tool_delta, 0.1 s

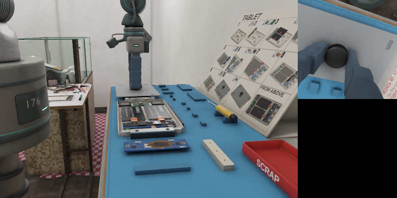R -46 157 775, -1 100 1, -15 -1 99, 36. Base. Camera 203, 0 26 97, 100 0 0

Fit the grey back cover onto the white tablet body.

R500492483501500500465 B500500500
